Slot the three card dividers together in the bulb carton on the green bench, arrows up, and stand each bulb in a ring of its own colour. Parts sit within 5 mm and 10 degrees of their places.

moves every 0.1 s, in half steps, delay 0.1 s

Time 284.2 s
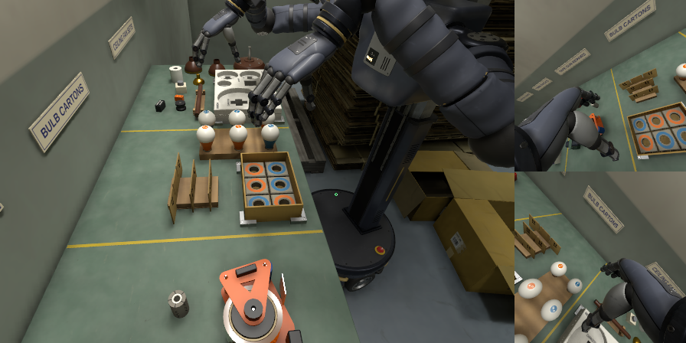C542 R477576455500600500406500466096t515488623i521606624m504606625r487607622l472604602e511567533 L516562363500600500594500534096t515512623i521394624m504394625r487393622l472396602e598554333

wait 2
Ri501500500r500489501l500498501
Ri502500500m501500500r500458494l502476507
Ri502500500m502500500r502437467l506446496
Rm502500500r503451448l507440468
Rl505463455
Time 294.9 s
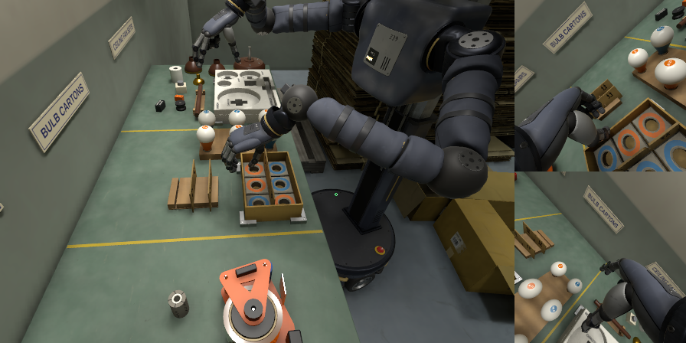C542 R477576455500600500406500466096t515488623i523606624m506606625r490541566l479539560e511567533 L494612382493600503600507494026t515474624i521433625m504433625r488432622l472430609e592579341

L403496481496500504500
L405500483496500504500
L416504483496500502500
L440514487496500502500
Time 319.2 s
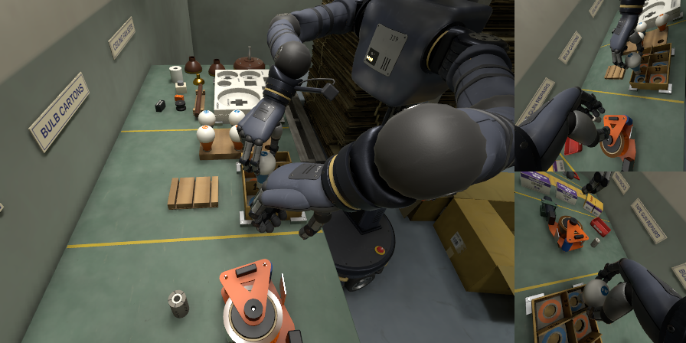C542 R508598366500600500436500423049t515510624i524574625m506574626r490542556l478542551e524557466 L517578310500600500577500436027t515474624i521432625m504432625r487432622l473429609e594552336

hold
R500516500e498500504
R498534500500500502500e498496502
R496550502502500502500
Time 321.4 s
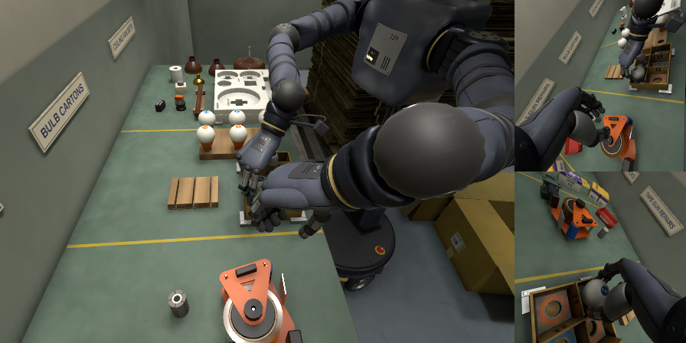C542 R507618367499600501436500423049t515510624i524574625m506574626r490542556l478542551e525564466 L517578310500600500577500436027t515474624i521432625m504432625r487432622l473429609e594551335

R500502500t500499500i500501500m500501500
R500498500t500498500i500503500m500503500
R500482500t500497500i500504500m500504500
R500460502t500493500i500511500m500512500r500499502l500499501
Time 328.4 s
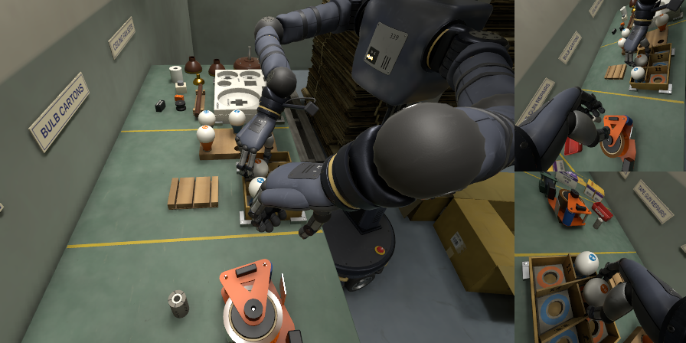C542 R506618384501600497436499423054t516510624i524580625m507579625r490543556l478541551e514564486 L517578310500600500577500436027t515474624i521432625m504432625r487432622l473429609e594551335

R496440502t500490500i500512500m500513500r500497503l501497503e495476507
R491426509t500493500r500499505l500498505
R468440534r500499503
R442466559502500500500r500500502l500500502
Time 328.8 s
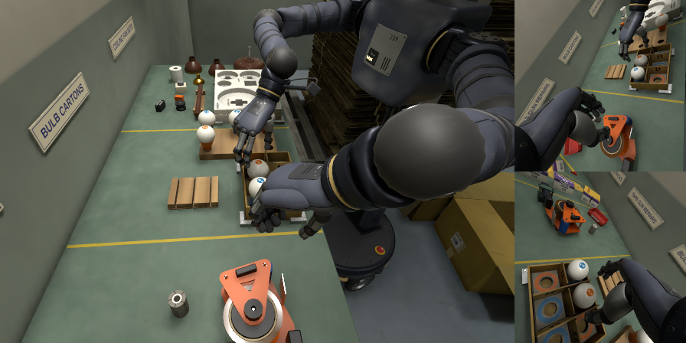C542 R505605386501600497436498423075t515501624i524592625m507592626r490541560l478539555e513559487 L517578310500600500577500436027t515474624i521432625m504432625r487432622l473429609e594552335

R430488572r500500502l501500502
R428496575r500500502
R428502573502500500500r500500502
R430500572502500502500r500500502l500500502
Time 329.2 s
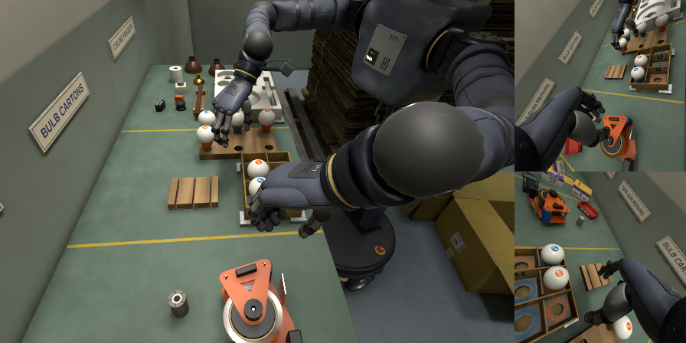C542 R489602401501600498436499423077t515501624i524592625m507593625r490541563l479539557e509557500 L517578310500600500577500436027t515474624i521432625m504432625r487432622l473429609e594551336

R430500572r500500502
R430502572r500500502l500500502
R431508568502500500500
R441514561r500499501
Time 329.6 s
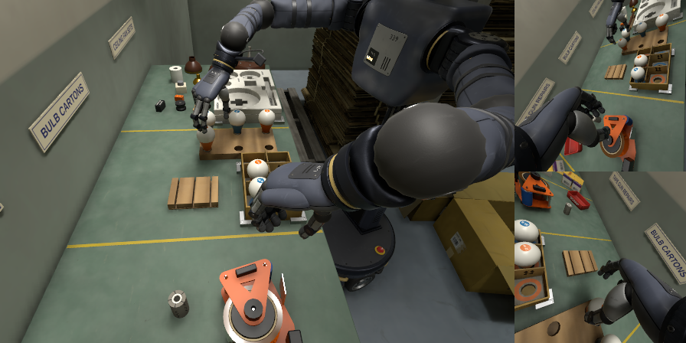C542 R474603417500600499436499423077t515501624i524592625m507593625r490541565l479539559e508557513 L517578310500600500577500436027t515474624i521432625m504432625r487432622l473429609e594551335

R462524539
R482530518
R496520504500500502500
R498508502
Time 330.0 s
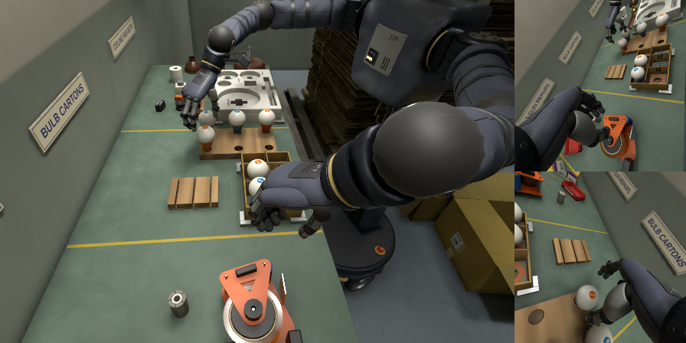C542 R467608424501600500436500423077t515501624i524592625m507593625r490540566l479539560e508559519 L517578310500600500577500436027t515474624i521432625m504432625r487432622l473429609e594551335

hold
R500500500
hold
hold
hold
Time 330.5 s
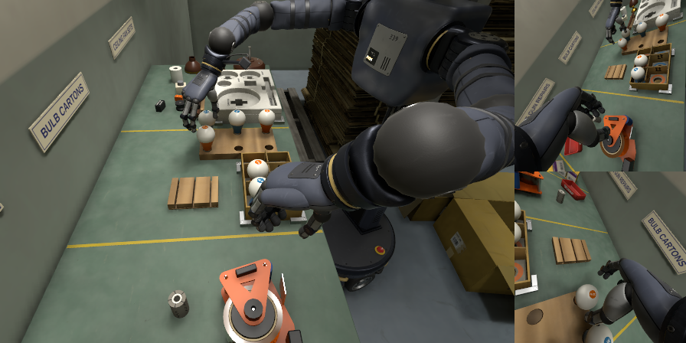C542 R467608424500600500436500423077t515501624i524592625m507593625r490540566l479539560e508560519 L517578310500600500577500436027t515474624i521432625m504432625r487432622l473429609e594551335

R502510500t500505500i500495500m500495500
R502524500
R500538500t500505500i500495500m500495500
R498544502t500505500i500495500m500495500
R500542502t500505500i500495500m500495500
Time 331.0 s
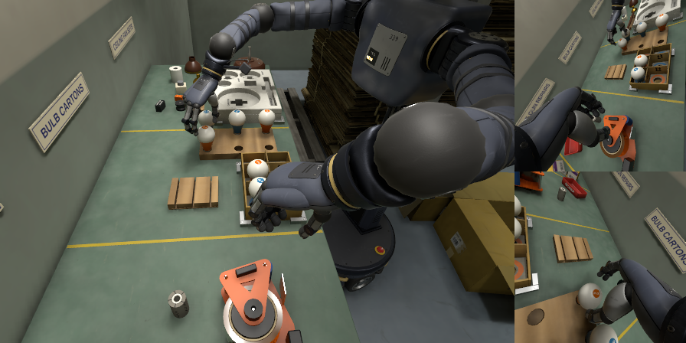C542 R467613424500600500436500423067t515505624i524588625m507588625r490540566l479539560e508562519 L517578310500600500577500436027t515474624i521432625m504432625r487432622l473429609e594551335

R500530500t500505500i500495500m500495500
R500514500t500505500i500495500m500495500
Rt500504500i500495500m500495500
R502500500t500504500i500495500m500495500
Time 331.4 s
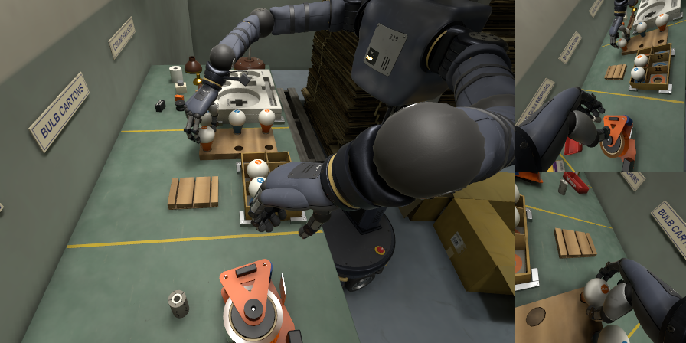C542 R467619424500600500436500423055t515511624i524581625m507582626r490540566l479539560e509565519 L517578310500600500577500436027t515474624i521432625m504432625r487432622l473429609e594551335

Rt500499500i500499500m500495500
R500498500t500506500i500498500m500498499l500500499
R500482500t500514499i499495500m500496499r500500497l501500498
R500460500t501520497i499492499m499494498l501500497
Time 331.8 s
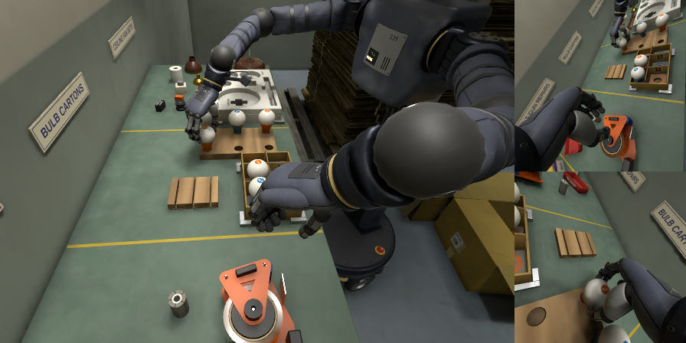C542 R467619424500600500436500423052t515511624i524578625m507578626r490540566l479539559e509565519 L517578310500600500577500436027t515474624i521432625m504432625r487432622l473429609e594551335

R500432500t501517498m499492498r500500497
R504412500t501518497i499489498m500490497r500500497l501500497
R523408487m500490498r500500497
R545420473r500500497l500500498
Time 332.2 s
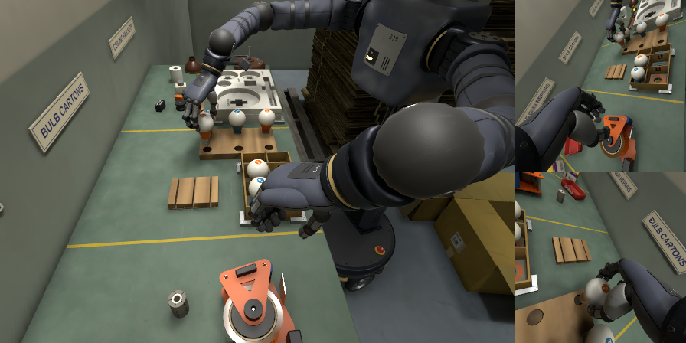C542 R467606424500600499436499423049t515514624i524578625m506578625r490540562l479539556e508559519 L517578310500600500577500436027t515474624i521432625m504432625r487432622l473429609e594551336

R570452458i499491499r500500497l500500498
R587482448
R592498443r500501498l500501498
R592500441
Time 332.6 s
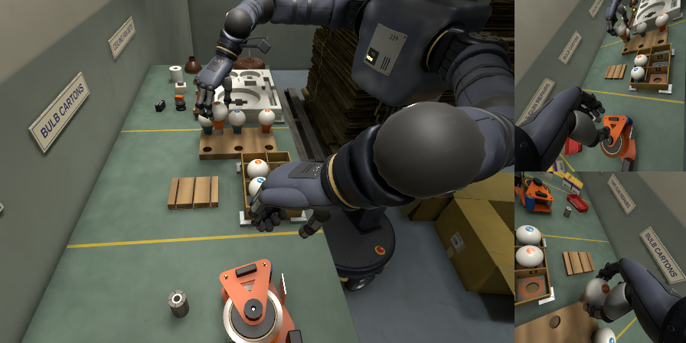C542 R481595416500600500436499423049t515514624i523578625m506578625r491540558l479539553e508553515 L517578310500600500577500436027t515474624i521432625m504432625r487432622l473429609e594551336

R590502445
R585504450r499501499l500501499
R560514463
R536520478
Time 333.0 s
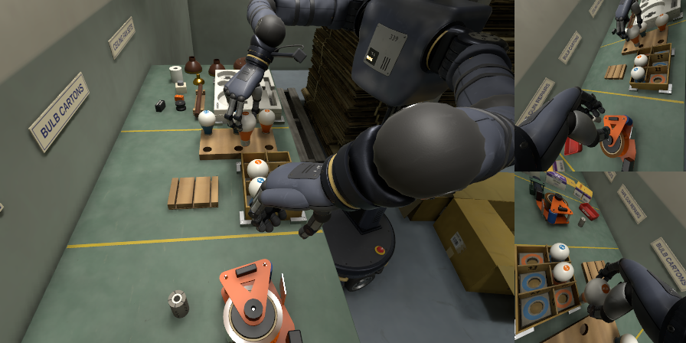C542 R500596404500600500436499423049t515514624i523578625m506578625r490541557l479540552e509552504 L517578310500600500577500436027t515474624i521432625m504432625r487432622l473429609e594551336

R515516492r500502499l500501499
hold
hold
hold
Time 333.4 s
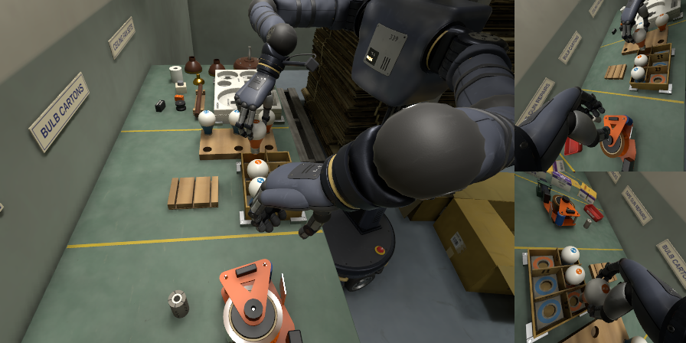C542 R505599401500600500436500423049t515514624i523578625m506578625r490543556l478542551e509553501 L517578310500600500577500436027t515474624i521432625m504432625r487432622l473429609e594551336

R500514500
R502534502498500500500
R502552504496500500500
R500560504496500500500
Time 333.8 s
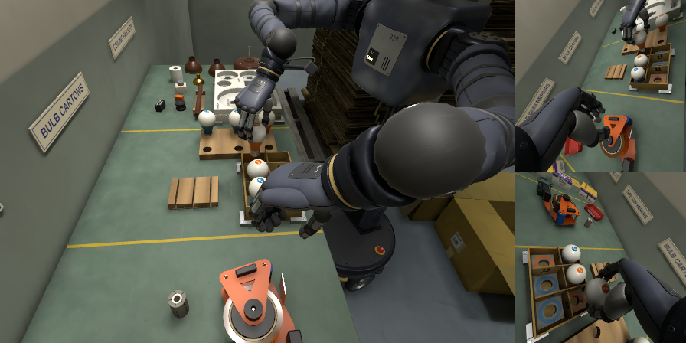C542 R505602401500600499436499423049t515514624i523578625m506578625r490543556l478542551e509555501 L517578310500600500577500436027t515474624i521432625m504432625r487432622l473429609e594551336

R500556502
R500546500
R500536500
R500530500
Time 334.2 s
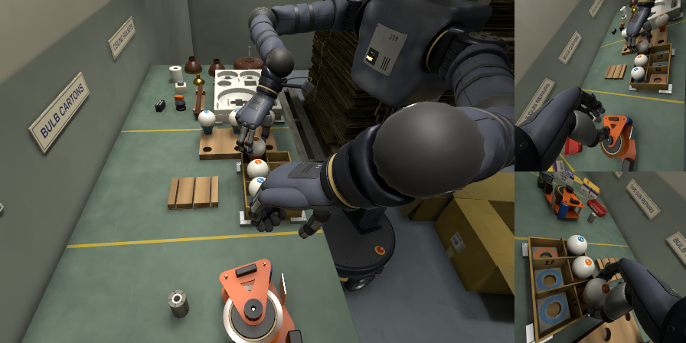C542 R505614401500600497436498423049t515514624i523578625m506578625r490543556l478542551e509561502 L517578310500600500577500436027t515474624i521432625m504432625r487432622l473429609e594551335

R500516502
hold
hold
hold
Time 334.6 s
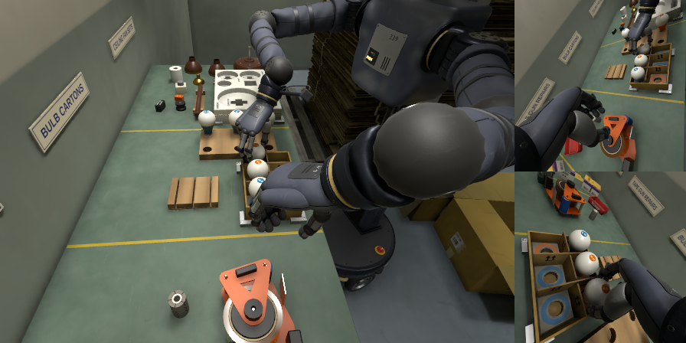C542 R505618401500600497436498423049t515514624i523578625m506578625r490543556l478542551e510564502 L517578310500600500577500436027t515474624i521432625m504432625r487432622l473429609e594551335

R502500500t500509499i500495499m500495499
R500502500t500499500i500499500m500499500
Rt500499500i500502500m500502500
R500498500t500498500i500503500m500503500
R502480500t500497500i500504500m500504500e500498498
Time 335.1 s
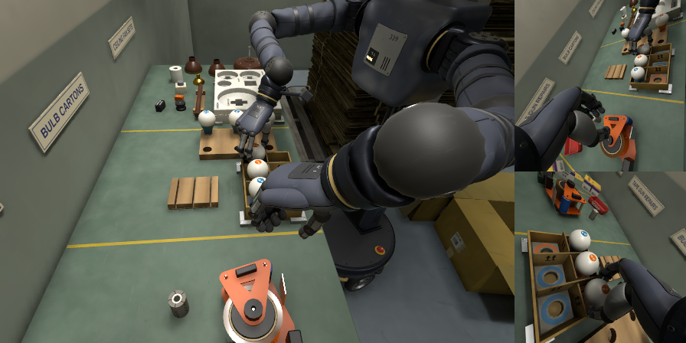C542 R505618401500600497436498423052t515512624i524579625m506579625r490543556l478542551e510564502 L517578310500600500577500436027t515474624i521432625m504432625r487432622l473429609e594551335

R502460502t500493500i500509500m500508500r500499502l500499501
R501436510t500490500i500512500m500512500r500497503l501498505
R503420524m500509500r500498506l500499504
R513442557r500499504l501498504
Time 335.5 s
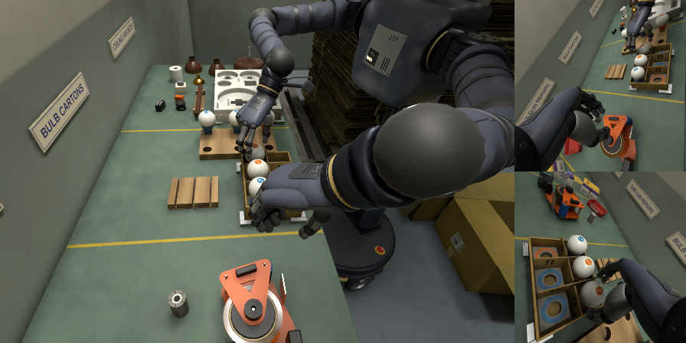C542 R505610402500600497436498423068t515505624i524588625m506588625r490541558l478540552e509561503 L517578310500600500577500436027t515474624i521432625m504432625r487432622l473429609e593552336

R518474590502500500500l501499504
R520494608r500500502l501499504 L500498502
R521500610r500500502
R521502610504500498500r500500502
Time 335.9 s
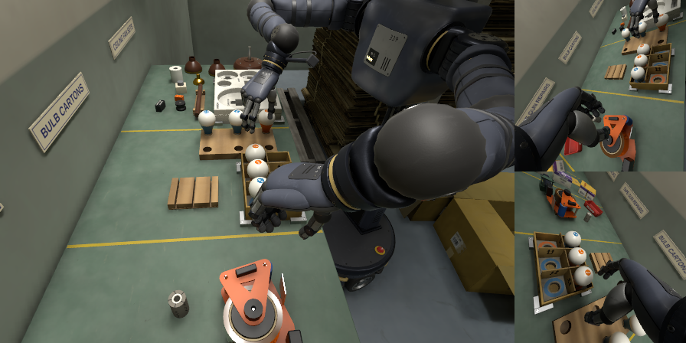C542 R509602419499600498436498423077t515501624i524593625m506592625r490540562l479539558e508556518 L517578310500600500577500436027t515474624i521432625m504432625r487432622l473429609e593551336

R520502608r500500502
R520506602r500500502
R519514594502500500500
R513526565
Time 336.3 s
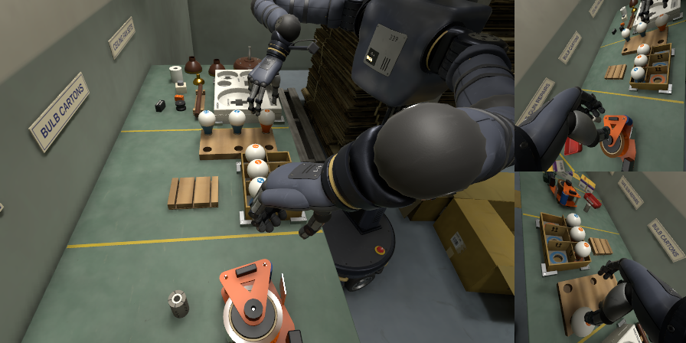C542 R513603442500600499436499423077t515501624i524593625m506592625r490540565l479539559e512556541 L517578310500600500577500436027t515474624i521432625m504432625r487432622l473429609e593551336

R508534531
R503524510502500498500
R500508500
hold
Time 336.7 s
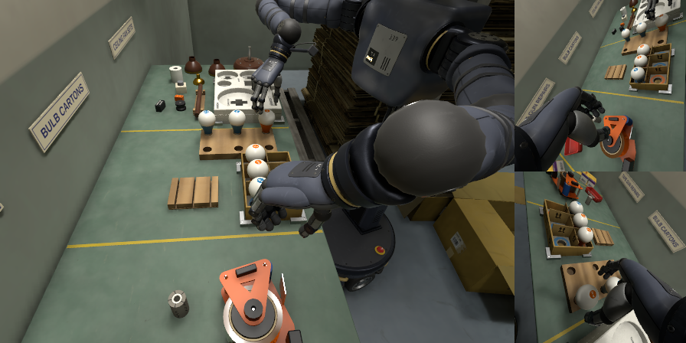C542 R515608451500600499436500423077t515501624i524593625m506592625r490540566l479539559e515559550 L517578310500600500577500436027t515474624i521432625m504432625r487432622l473429609e593551336

hold
R500500502
hold
hold
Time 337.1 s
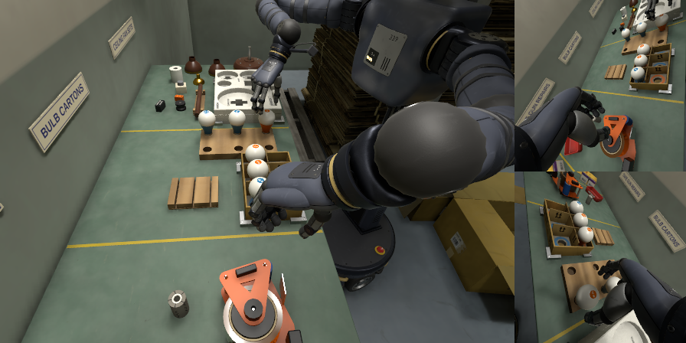C542 R515608451500600500436500423077t515501624i524593625m506592625r490540566l479539559e515559550 L517578310500600500577500436027t515474624i521432625m504432625r487432622l473429609e593551336

hold
hold
R500510500t500505500i500495500m500495500
R500524500
R500538500t500505500i500495500m500495500
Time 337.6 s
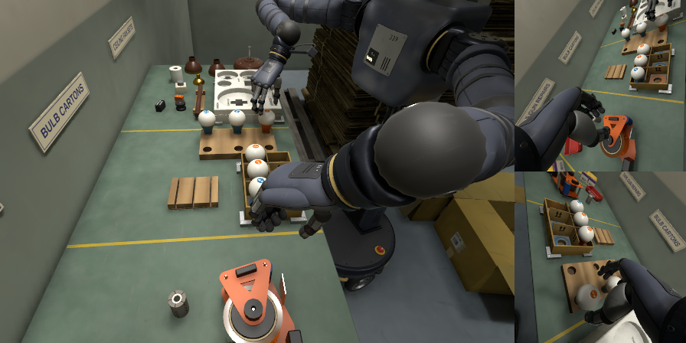C542 R515610451500600500436500423072t515503624i524590625m506590625r490540566l479539559e515559550 L517578310500600500577500436027t515474624i521432625m504432625r487432622l473429609e593551336

R498546502t500505500i500495500m500495500
R500542502t500505500i500495500m500495500
R500530502t500505500i500495500m500495500
R500514500t500505500i500495500m500495500
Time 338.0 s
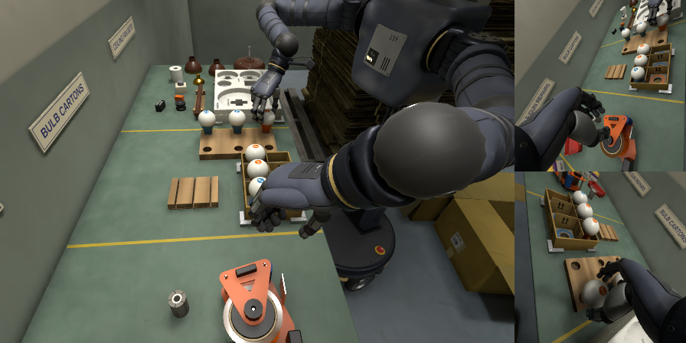C542 R515618451500600500436500423059t515509624i524584625m506584625r490540566l479539559e516564550 L517578310500600500577500436027t515474624i521432625m504432625r487432622l473429609e593551336

R500504500t500505500i500495500m500495500
Rt500504500i500495500m500495500
Rt500499500i500499500m500498500
R500496500t500506500i500498500m500498499
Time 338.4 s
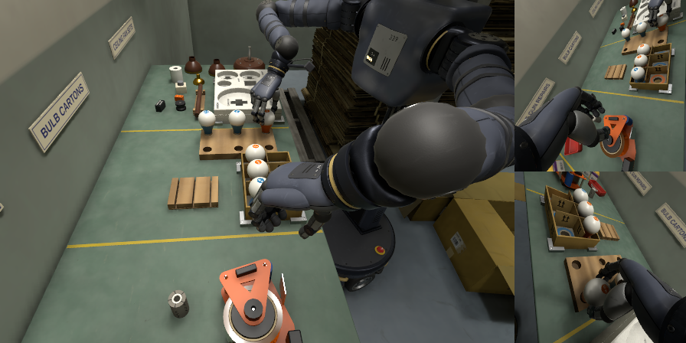C542 R515620451500600500436500423052t515512624i524579625m506579626r490540566l479539559e516565550 L517578310500600500577500436027t515474624i521432625m504432625r487432622l473429609e593551336

R500480500t501514499i499495500m500495499r500500497l500501498
R500460500t501519497i499493499m500493498l501500497
R500432500i499492499m500492498r500500497l501500497
R502412496t501518498i499490499m500490498r500500497l501500497
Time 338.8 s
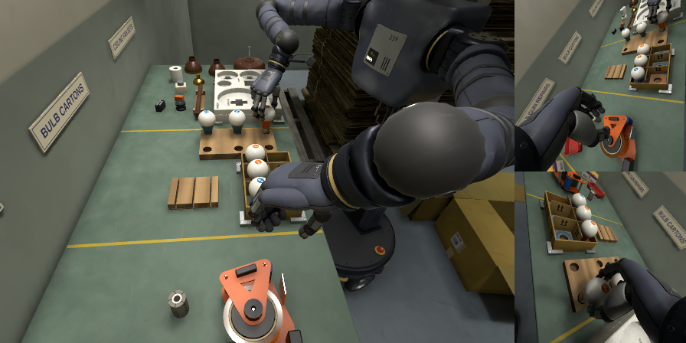C542 R515614451500600500436500423049t515515624i524579625m506579625r490540563l479539557e516563550 L517578310500600500577500436027t515474624i521432625m504432625r487432622l473429609e593551336

R505410471r500500497
R508422443t500517498r500500497l500500498e472452433 Le500498500
R510454414r500500497l500500498
R512482394
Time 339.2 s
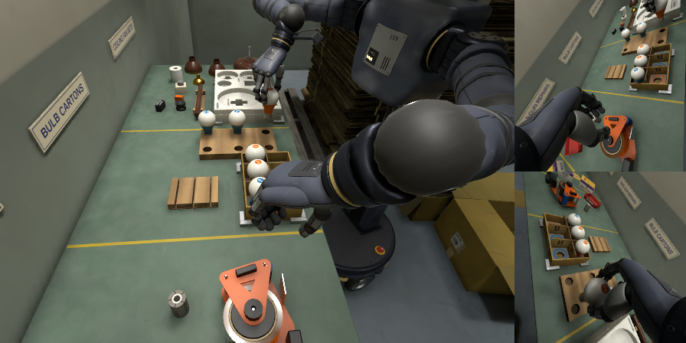C542 R516596443500600500436500423049t515514625i523578626m506578625r491540559l479539554e512553543 L517577310500600500577500436027t515474624i521432625m504432625r487432622l473429609e593551336

R513498388
R513500388t501518497r499501499l500501499
R514500390
R514498390
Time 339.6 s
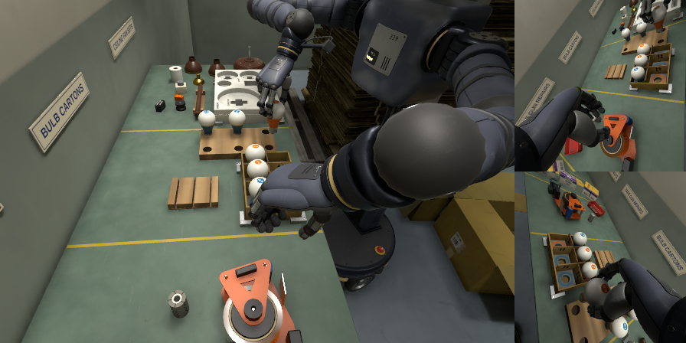C542 R519595419501600500436501423049t515514624i523578626m506578625r490540558l479540552e508551518 L517578310500600500577500436027t515474624i521432625m504432625r487432622l473429609e594551335

R514500390r500501499l500501499
R513500388
R513500388
R514500390r500501499l500501499
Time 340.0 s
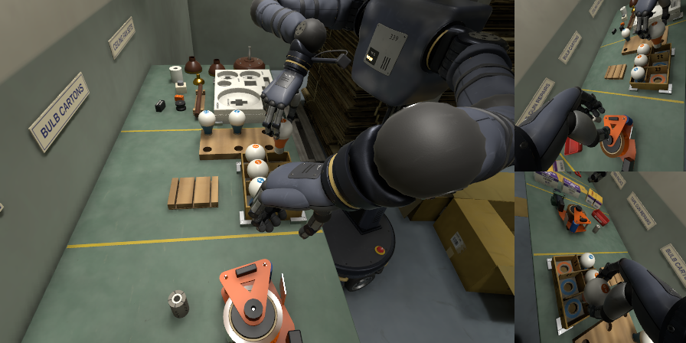C542 R522595394501600500436501423049t515514624i523578626m506578625r490541557l478541551e511550493 L517578310500600500577500436027t515474624i521432625m504432625r487432622l473429609e594551335

R512502394
R511506402
R508514429
R503522459
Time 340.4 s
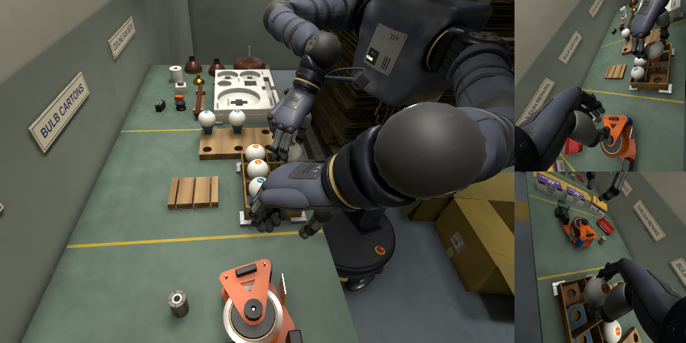C542 R525596372501600501436501423049t515514624i523578626m506578625r490542556l478542551e520550472 L517578310500600500577500436027t515474624i521432625m504432625r487432622l473429609e594551335

R498516484
hold
hold
hold
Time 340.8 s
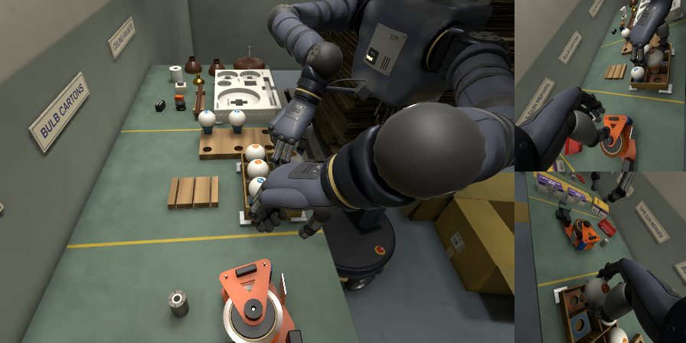C542 R525599369500600500436500423049t515514624i523578626m506578625r490542556l478542551e524552467 L517578310500600500577500436027t515474624i521432625m504432625r487432622l473429609e594551335

R502516502
R502534502498500500500
R500550502496500500500
R498560504496500498500
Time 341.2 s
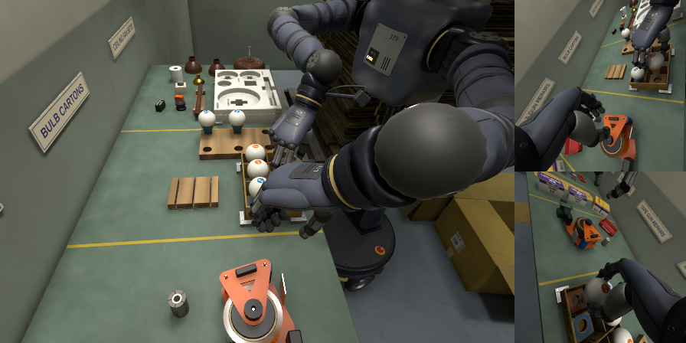C542 R525604369500600499436499423049t515514624i523578626m506578625r490542556l478542551e523553468 L517578310500600500577500436027t515474624i521432625m504432625r487432622l473429609e594551335

R500556504
R502544502
R502536500
R500530500e502526502
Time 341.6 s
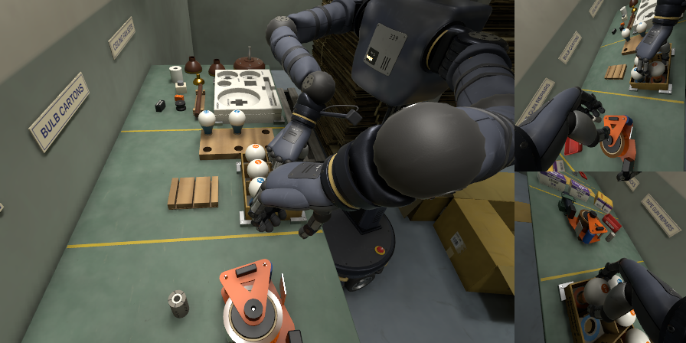C542 R525615369501600498436499423049t515514624i523578626m506578625r490542556l478542551e523560469 L517578310500600500577500436027t515474624i521432625m504432625r487432622l473429609e594551335

R500518500e502518500
hold
hold
R500498502
Rt501514498i500493499m500493499r500501500
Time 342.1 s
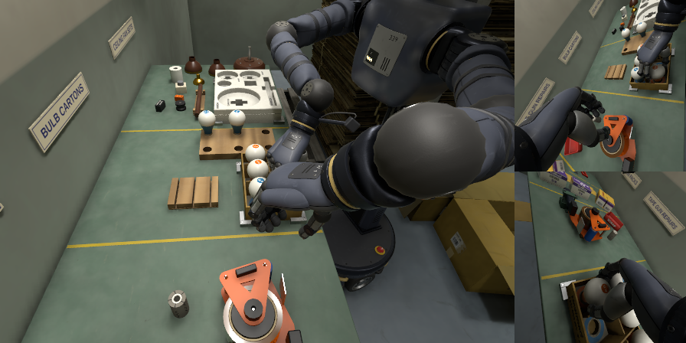C542 R525618369501600498436499423049t515514624i523578626m506578625r490542556l478542551e523563469 L517578310500600500577500436027t515474624i521432625m504432625r487432622l473429609e593552336

Rt500505500i500498500m500498500
R500502500t500499500i500501500m500501500r500499500
Rt500498500i500502500m500502500r500499500
R500498500t500497500i500503500m500503500
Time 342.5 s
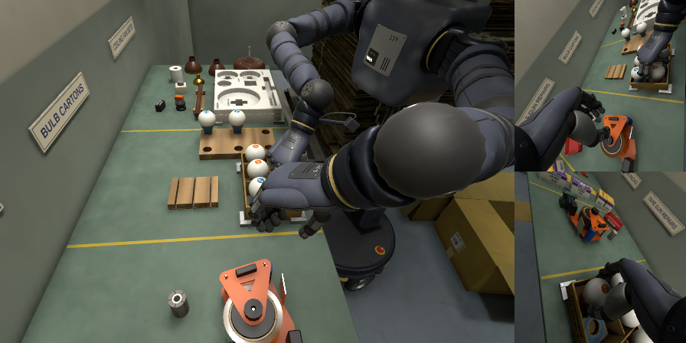C542 R525618369501600498436499423052t515512625i524580626m506579626r490542556l478542551e523563469 L517578310500600500577500436027t515474624i521432625m504432625r487432622l473429609e593552336

R500480502t500496500i500504500m500504500
R498460502t500489500i500511500m500512500r500499502l500498504
R497434508i500511500m500511500r500499506l500499503
R493422523l501498505
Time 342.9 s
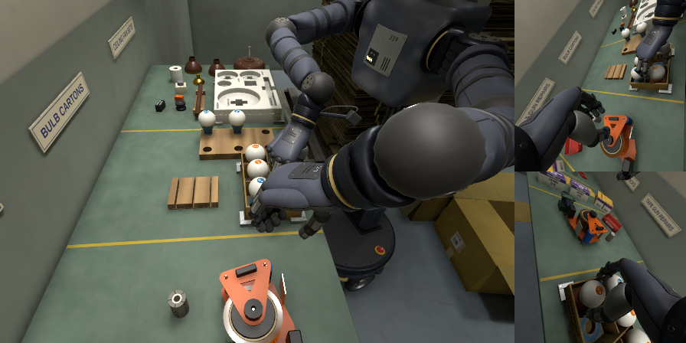C542 R525613369501600498436499423069t515504625i524588626m506588626r490541557l478541553e523561469 L517578310500600500577500436027t515474624i521432625m504432625r487432622l473429609e593552336

R478442555t500498500l501499503
R462474587r500500502
R453494602r500500502l500500502
R454500604502500500500r500500502
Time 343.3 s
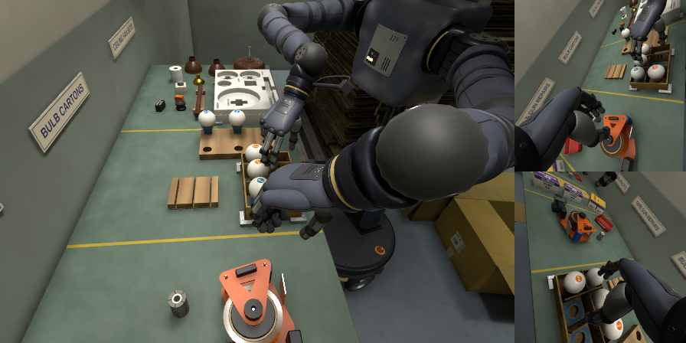C542 R519602383500600497436498423077t515500625i524593626m506593626r490541562l479539556e516554480 L517578309500600500577500436027t515474624i521432625m504432625r487432622l473429609e593552336

R455502602r500500502l500500502e469506602
R457500600r500500502
R457500602502500500500l500500502
R455500602
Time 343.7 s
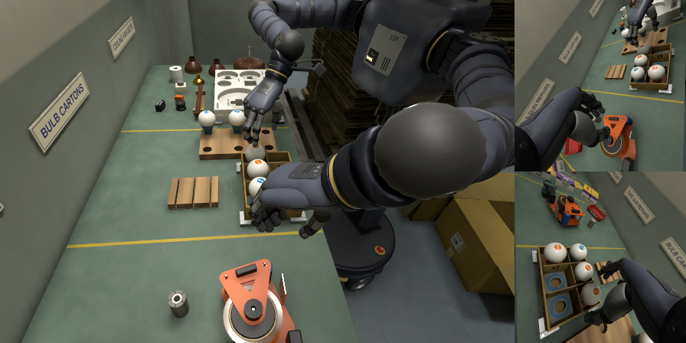C542 R509602405500600498436499423077t515501625i524593626m506593626r490541565l478539559e509554502 L517578310500600500577500436027t515474624i521432625m504432625r487432622l473429609e593551336

R455500602502500500500l501500501
R455500602
R455498602502500500500
R457500600
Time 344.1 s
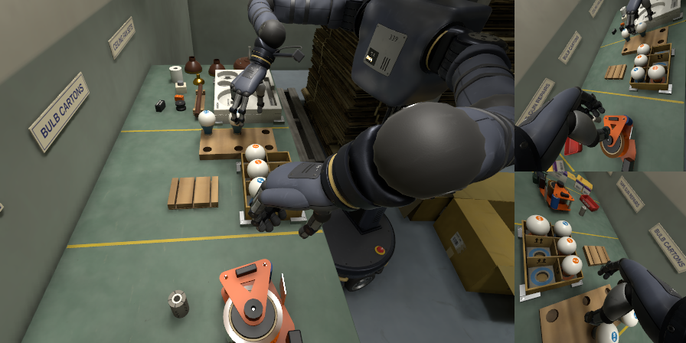C542 R499602427500600499436499423077t515501625i524593626m506593626r490541566l479539560e508554525 L517578310500600500577500436027t515474624i521432625m504432625r487432622l473429609e593551336

R459506595502500500500
R462514587
R475524559502500500500
R487532530
